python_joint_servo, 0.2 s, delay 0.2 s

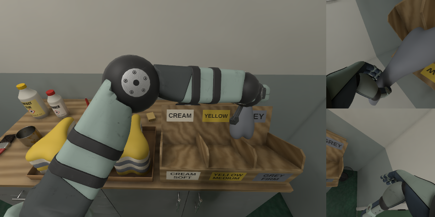R joints 167 -11 -57 96 -43 -39 15, 448 -414 1339, 0 -1 -100, 91 -42 1, 81, tips 13 -10 103, 18 89 104, 3 90 105, -11 90 102. L joints 132 -6 53 74 33 9 -89, 657 -82 1229, 79 30 -53, -35 94 2, 25, tips 13 -20 104, 18 -58 105, 3 -58 105, -10 -56 102. Torso joints 807. Base. Head 23 41. Camera 133 29 1549, 69 29 -66, 39 -92 0
right.servo_j([2.912, -0.190, -0.988, 1.672, -0.744, -0.680, 0.269])
right.gripper.move(0.081)
right.move_thumb(0.013, -0.010, 0.103)
right.move_index(0.018, 0.089, 0.104)
right.move_middle(0.003, 0.090, 0.105)
right.move_ring(-0.011, 0.090, 0.102)
left.servo_j([2.305, -0.106, 0.933, 1.297, 0.580, 0.149, -1.560])
left.gripper.move(0.025)
left.move_thumb(0.013, -0.020, 0.104)
left.move_index(0.018, -0.058, 0.105)
left.move_middle(0.003, -0.058, 0.105)
left.move_ring(-0.010, -0.056, 0.102)
torso.move(0.807)
base.move(0.000, 0.000, 0.000)
head.move(0.400, 0.716)

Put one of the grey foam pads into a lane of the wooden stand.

right.servo_j([2.924, -0.205, -0.990, 1.686, -0.747, -0.682, 0.269])
left.servo_j([2.316, -0.091, 0.937, 1.322, 0.582, 0.158, -1.554])
left.gripper.move(0.011)
left.move_thumb(0.013, -0.038, 0.099)
left.move_index(0.017, -0.047, 0.102)
left.move_middle(0.004, -0.053, 0.104)
left.move_ring(-0.010, -0.054, 0.101)
base.move(0.051, -0.085, -0.001)
